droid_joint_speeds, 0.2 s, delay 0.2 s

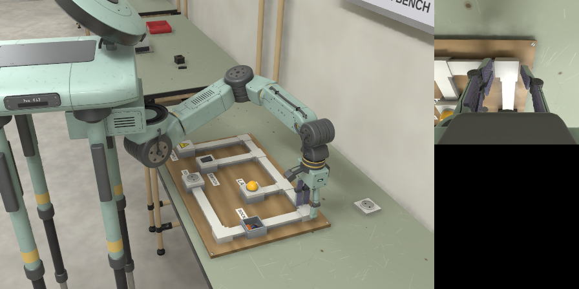R joints -30 108 88 105 -107 -87 -85, 668 -196 50, 0 0 -100, 17 -98 0, 53. Torso joints 612. Base. Camera 219 -1154 876, 16 84 -52, 98 -18 0

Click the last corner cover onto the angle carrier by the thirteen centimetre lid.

[0.02, 0.03, -0.05, -0.03, -0.04, -0.05, 0.00, 0.78, 0.000, 0.000, 0.000, 0.00]
